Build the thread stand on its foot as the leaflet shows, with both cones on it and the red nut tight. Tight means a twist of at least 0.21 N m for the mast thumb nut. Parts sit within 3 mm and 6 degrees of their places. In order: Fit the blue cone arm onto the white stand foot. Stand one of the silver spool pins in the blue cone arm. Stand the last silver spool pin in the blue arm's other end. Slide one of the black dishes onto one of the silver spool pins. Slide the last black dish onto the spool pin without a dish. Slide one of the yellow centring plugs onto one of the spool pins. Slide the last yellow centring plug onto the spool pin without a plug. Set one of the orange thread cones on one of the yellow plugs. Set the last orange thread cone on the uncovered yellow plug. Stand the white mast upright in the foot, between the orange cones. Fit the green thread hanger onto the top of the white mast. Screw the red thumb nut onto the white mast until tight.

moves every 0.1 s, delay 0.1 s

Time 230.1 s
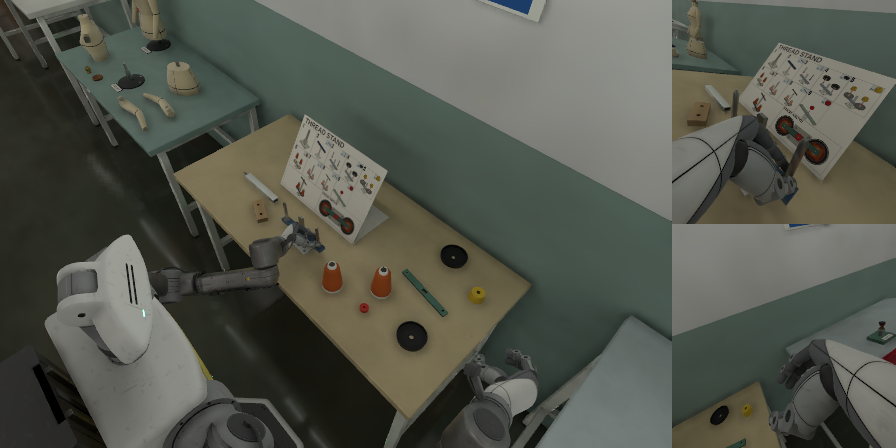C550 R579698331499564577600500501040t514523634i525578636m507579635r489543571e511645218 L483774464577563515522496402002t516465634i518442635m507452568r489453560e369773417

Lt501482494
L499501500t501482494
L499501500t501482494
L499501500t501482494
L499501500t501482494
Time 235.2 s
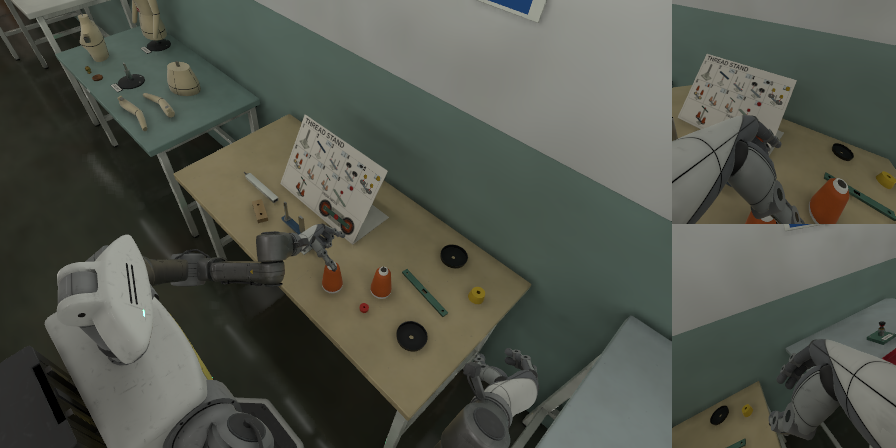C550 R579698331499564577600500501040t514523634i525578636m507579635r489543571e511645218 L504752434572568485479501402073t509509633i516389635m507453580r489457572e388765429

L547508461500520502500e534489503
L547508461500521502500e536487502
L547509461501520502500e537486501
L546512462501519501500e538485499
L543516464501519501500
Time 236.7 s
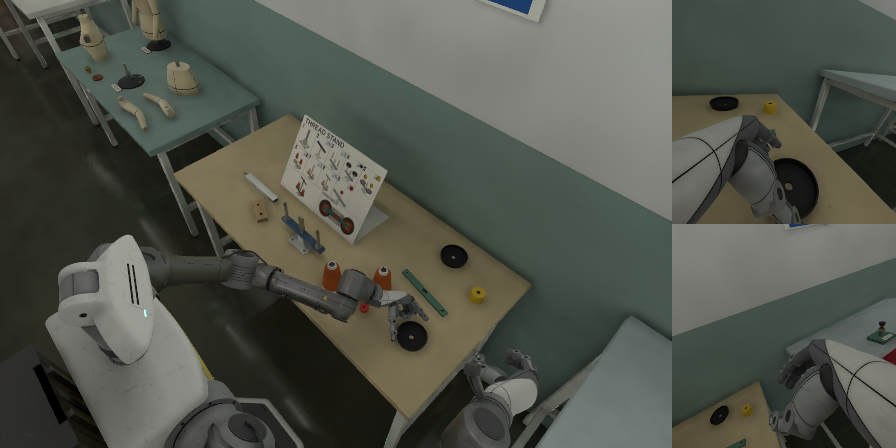C550 R579698331499564577600500501040t514523634i525578636m507579635r489543571e511645218 L555785390538575445418500443073t509510633i516390635m507453580r489457572e428754421

hold
L499503500
L500507499
L500511497
L501514496500500499500
L501512497
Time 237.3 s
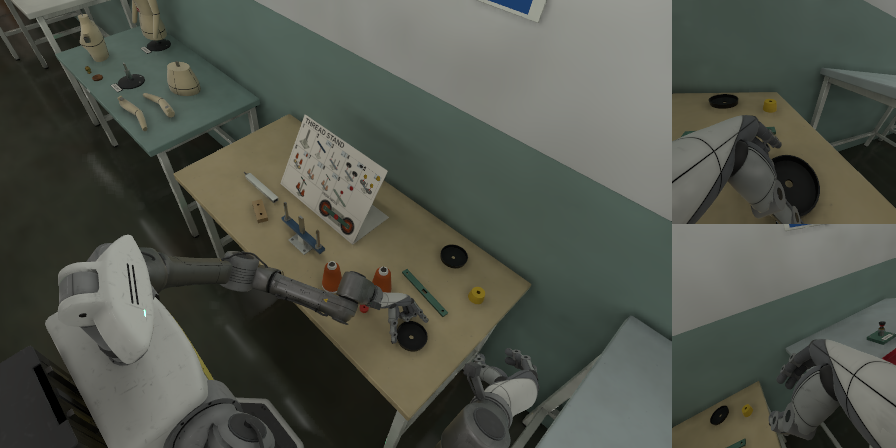C550 R579698331499564577600500501040t514523634i525578636m507579635r489543571e511645218 L555788390538575445418500443073t509510633i516390635m507453580r489457572e428755420

L500509498
hold
hold
hold
Lt500496501i500501501
Lt501493501i500505501
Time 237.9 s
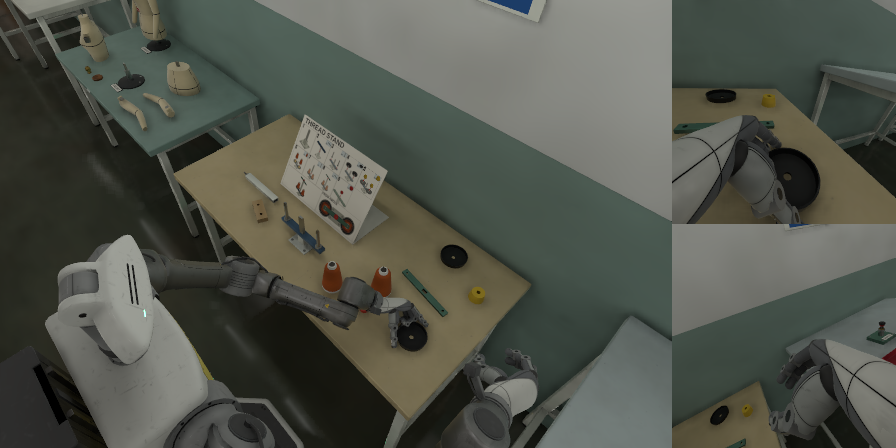C550 R579698331499564577600500501040t514523634i525578636m507579635r489543571e511645218 L556792389538574445418500443073t509510633i516390635m507453580r489457572e428756417

hold
Lt501494500i500505500
Lt501495500i500504500
Lt501495500i500503499
Lt501493501i500504500
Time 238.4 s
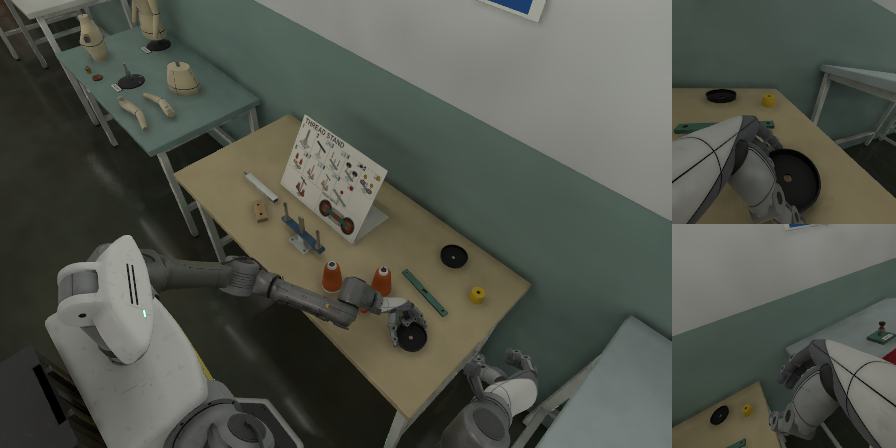C550 R579698331499564577600500501040t514523634i525578636m507579635r489543571e511645218 L556792389538574445418500443063t510504633i516397636m507453580r489457572e428756417

Lt500494501
Lt500488502i500510502m500500497r500500497
Lt501481502i501517502
Lt500480501i501517501m500500496r500500497
Lt500480501m500500497r500500497
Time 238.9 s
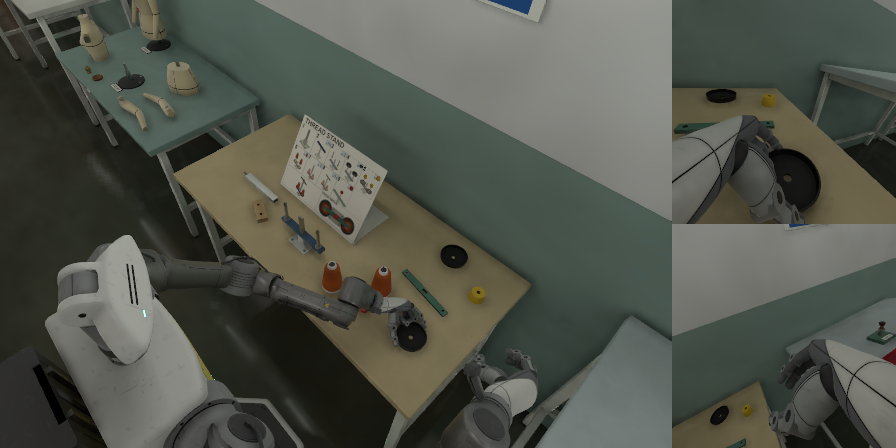C550 R579698331499564577600500501040t514523634i525578636m507579635r489543571e511645218 L556792389538574445418500443061t510502634i516399636m507453578r489457569e428756417

Lt501480501m500500497r500500497
Lt500480501m500500497r500500497
Lt500480501m500500497r500499497
Lt500480501m500500497r500499497
Lt500480501m500500497r500499497
Lt500480501m500500497r500499497
Lt500480501m500500497
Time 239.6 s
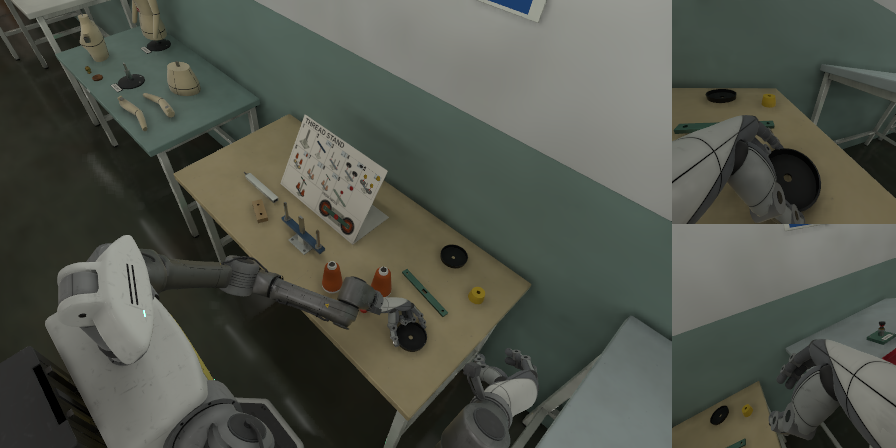C550 R579698331499564577600500501040t514523634i525578636m507579635r489543571e511645218 L556792389538574445418500443060t510502634i516400636m507453571r489456563e428756417

Lt500480501m500499498r500499499
L499496500t500480501m500499498r500498499
L499490501t500480501
L496479503t500481501
L492470506500499499500t500481501
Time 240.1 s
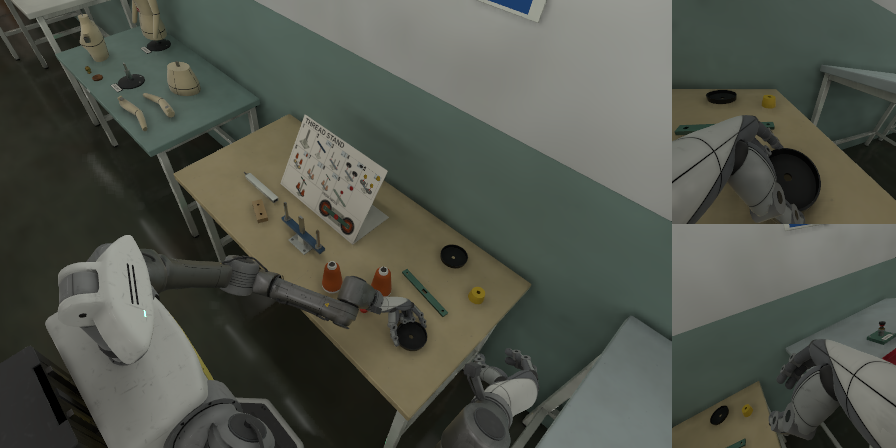C550 R579698331499564577600500501040t514523634i525578636m507579635r489543571e511645218 L556790389538574445418500443060t510501634i516399636m507452568r489453560e428756418

L485462513500497500500t500481501e491493519
L479456519500495500500t500481501e487491524
L474453524500494500500t500481501e484490526
L471453527500493500500t500481501e483490525
L468458531500493500500t500481501e479491525
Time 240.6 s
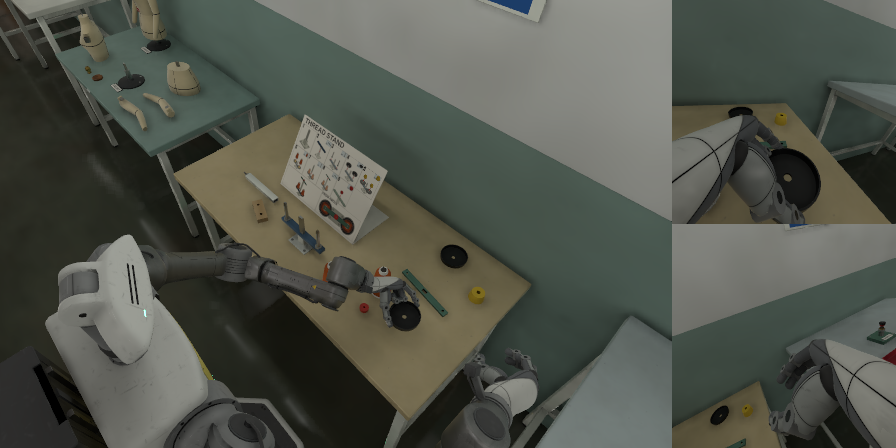C550 R579698331499564577600500501040t514523634i525578636m507579635r489543571e511645218 L548770397543574448422501437060t510501634i516399636m507452568r489453560e422752428

L465465534500492500500t500481501e475493523
L460474538500491500500t500481501i500517501e469496521
L457481541499490500500t500481501e464498519
L456484544499489500500t500481501e462498518
L456485544500489500500t500481501i501517501e461497516
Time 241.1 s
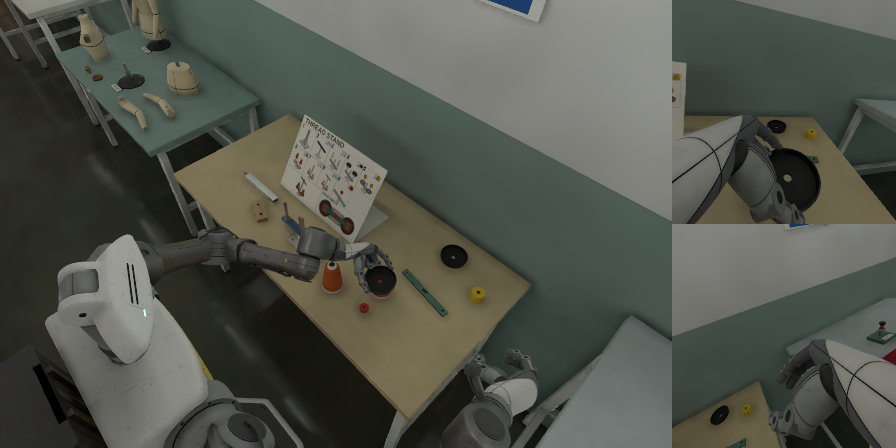C550 R579698331499564577600500501040t514523634i525578636m507579635r489543571e511645218 L531754414550574455433501426060t510501634i516399636m507452568r489453560e406750440

L455486544500489501500t500481501e461495515
L455486544500489501500t500481501e461493514
L456486544500489500500t500481501e460491513
L456486544500489500500t500481501
L455486544500489500500t500481501
